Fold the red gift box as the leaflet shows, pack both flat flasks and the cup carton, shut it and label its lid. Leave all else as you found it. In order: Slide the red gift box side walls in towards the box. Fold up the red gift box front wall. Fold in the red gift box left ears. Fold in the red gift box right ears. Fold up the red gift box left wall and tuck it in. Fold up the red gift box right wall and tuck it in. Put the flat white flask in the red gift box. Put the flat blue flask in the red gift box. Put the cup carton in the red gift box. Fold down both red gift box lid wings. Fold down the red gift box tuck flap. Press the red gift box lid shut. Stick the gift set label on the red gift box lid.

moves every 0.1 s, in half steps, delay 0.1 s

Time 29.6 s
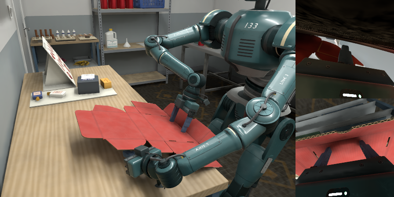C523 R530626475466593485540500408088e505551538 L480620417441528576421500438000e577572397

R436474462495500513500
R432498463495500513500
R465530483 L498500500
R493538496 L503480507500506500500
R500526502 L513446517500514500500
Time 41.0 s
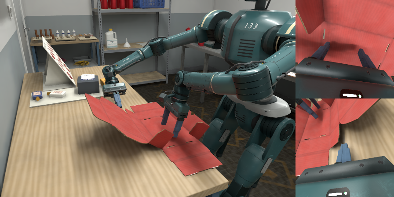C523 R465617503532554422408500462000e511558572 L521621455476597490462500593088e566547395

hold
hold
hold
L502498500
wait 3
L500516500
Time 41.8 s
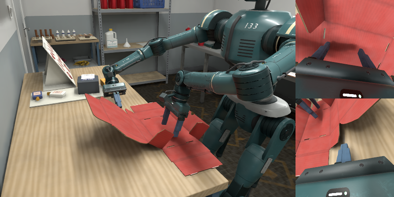C523 R465617503532554422408500462000e511558572 L521621455476597490462500592088e566547395

R501500494 L500530500
R504508462 L500536500
R512514433 L500534500
R542512456e505498515 L500522498
R572506497
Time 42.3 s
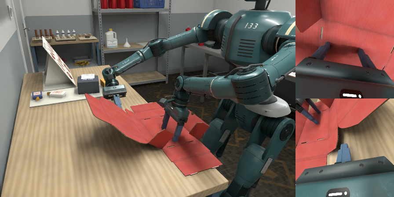C523 R466618495532554422408500461000e511560568 L521626455476597490462500592088e566550396

R583492525 L500520498502500500500
R584484528500500498500
R576488510500504498500
R556484485500510500500
R546490454500514500500
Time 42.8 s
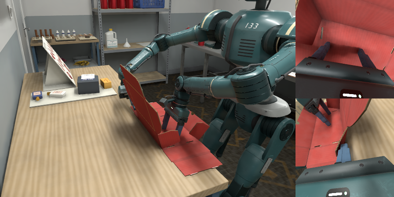C523 R486616497530555422407499464000e518555588 L521626455476596489462501593088e565550397

R537496430500520498500
R521506421500522498500
R504514423498522500500e479508463
R490522441500518500500
R483524462500512500500
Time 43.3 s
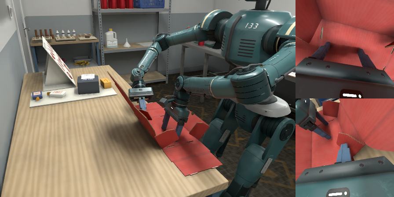C523 R494616480516554418402500481000e517555586 L521626455476596489462501593088e565550397

R488516481500506500500
R498506500500498500500
R524490532500472500500
R543480568500450500500
R522482599500462500500
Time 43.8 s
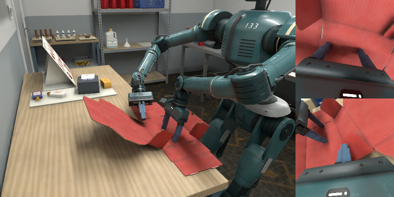C523 R495618478518554418402500478000e516557583 L521626455476596489462501593088e565550397

R493490621500484498500
R480496629
R485498623
R524500601e545468558
R569502582e556458565
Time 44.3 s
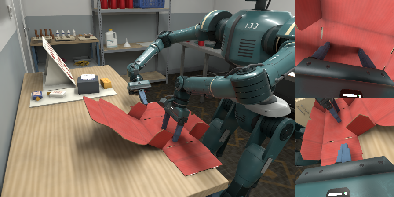C523 R496615509532555423408500462000e525551599 L521626455476596489462501593088e565550397

R605506565
R621508556
R615510544
R601512527
R575514483
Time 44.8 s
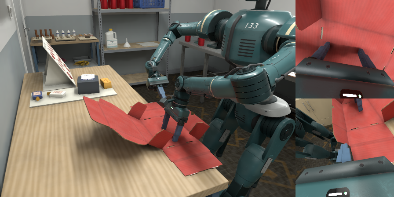C523 R522616527531555423408499462000e542540614 L521626455476596489462501593088e565550397

R545512442
R487506434
R437500448
R421492459
R427488460500498500500
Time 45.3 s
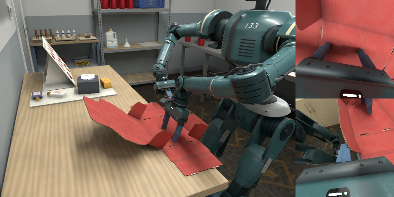C523 R527618516532555423408500462000e538544612 L521626455476596489462501592088e565550397

R452486457500494500500e460516465
R474490446500490500500
R502498431500484500500
R524502423500478500500
R544508434500476500500
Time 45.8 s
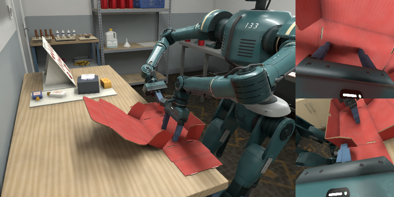C523 R518615502538554425411500454000e527550601 L521626455476596489462501592088e565550397

R551512449500478500500
R545514470500484500500
R535516489500490500500
R521512498
R502502500500504500500
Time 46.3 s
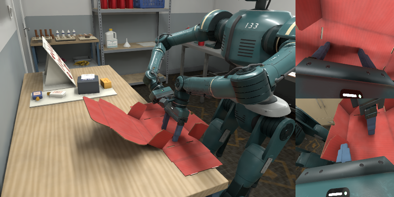C523 R529618491551555433421500439000e521556592 L521626455476596489462501592088e565550397

R464490505500530498500
R430480514500552498540
R420480549498538498540
R426482581495514497540e533470546
R430468590488502491540e529472537
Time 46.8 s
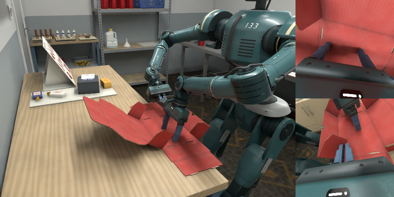C523 R519615496533554423408500461011e527552600 L521626455476596489462501592088e565550397

R436444573479500485540e521480525
R446416526470502479540e505492507
R453400480466502479540
R464432458475500485540
R472476455484500489540
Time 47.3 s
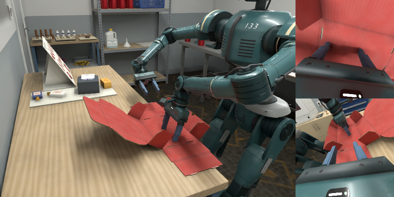C523 R503597509537531413407505462056e530548604 L521626455476596489462501592088e565550396

R479500455488500491540
R483508456489500492536
R490514457491502494500
R498518461493502494500
R499512475495500497500
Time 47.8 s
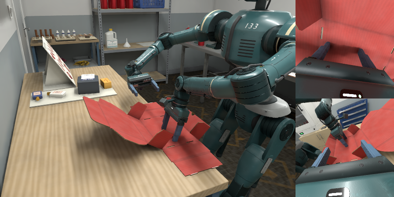C523 R498595497539517410408507462101e524555596 L521626455476596489462501592088e565550397

R498506491
hold
hold
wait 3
R496502499
hold
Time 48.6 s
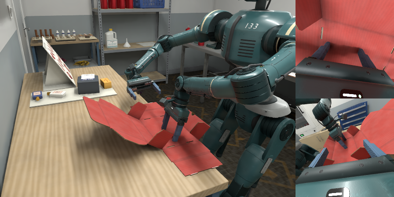C523 R498597494539515409408508462110e523558593 L521626455476596489462501592088e565550397

hold
R498502500
hold
R505512485503500495500
R516532460504500489500
R520534455504500489500
R511522478
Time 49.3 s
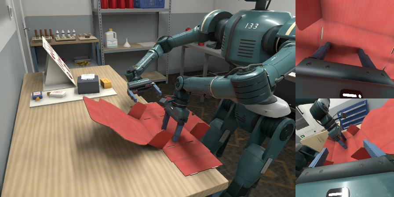C523 R500599490540514409408512462110e522560591 L521626455476596489462501592088e565550397

R512520502
R523518515
R535518519
R538520522508502491500
R534524521507502497500e514488523
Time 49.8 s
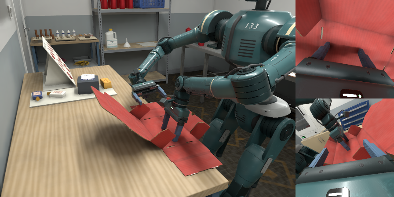C523 R506600488540513409409511461109e523561592 L521626455476596489462501592088e565550397

R527532518500502510500
R514530511497502514500
R505524507
R504526503506500501500
R501526496506500501500
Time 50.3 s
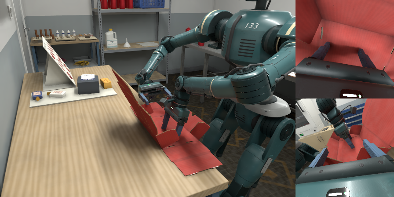C523 R512602491539513409408506462109e527560596 L521626455476596489462501592088e565550397

R498528491504500501482
R494532491504500499500
R496534491506500499470
R498534491
R500532492504502503480
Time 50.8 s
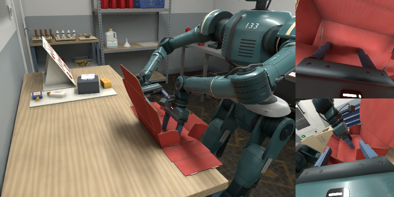C523 R511604488540513409408510461079e525562593 L521626455476596489462501592088e565550397

R499534494503502505500
R502532492501500506486
R502536492502500509500
R504532493499500514489
R503534495496500518500
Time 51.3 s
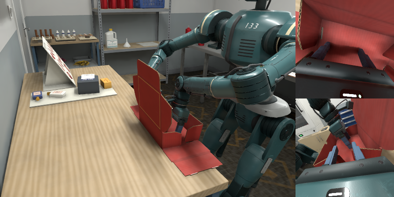C523 R511607485539513409408507462043e524564590 L521626455476596489462501592088e565550397

R505534495497500516491 L502488498502500498460
R506540499 L505432497502500498460
R510538502504498501500 L505392495510488502460
R507538504 L510400492523468499460
L512424480536446495460
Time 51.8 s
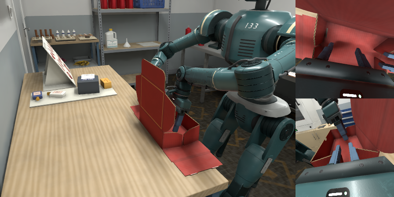C523 R511609483537512408408496462025e525567589 L522614454476597491459498591064e567543393

L514440464546426493460
L515452456553416492460
L513462456555416493463
L509470459555416493500
L505474458555416493500
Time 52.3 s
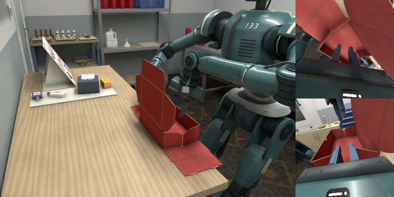C523 R511609483538512408408496462025e525567589 L527597446478596518412472539019e585543377

L501476457555414493500
L497480456555414493500e588504471
L492482458555416493500
L486482458555418493500
L468484457544430493500
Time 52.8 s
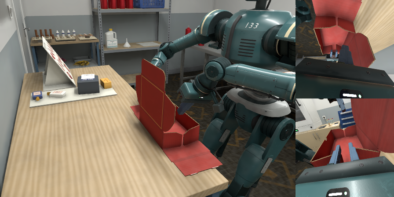C523 R511609483538512408408496462025e525567589 L527590434458582539416481449000e609546368

L439486451529452496500
L422490453517474497500
L428496463
L479500481502498502500
L556504504500500508500
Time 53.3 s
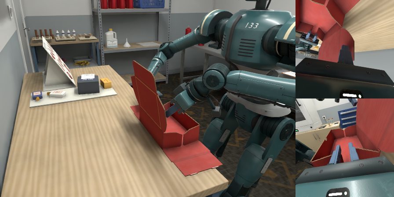C523 R511609483538512408408496462025e525567589 L513587423446574539442501419000e610548368

L606522512504504519500
L612542511512508533500
L588544508513508535500
L548530504509506524500
L524520503505504513500
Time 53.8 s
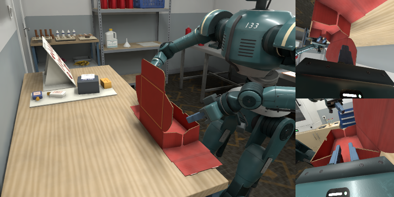C523 R511609483538512408408496462024e525567589 L535593425433558546439493421000e637545367

L516518499504502509500
L518518500505502507500
L516518499503502507500
L516518499502502509500
L515518499504502509500
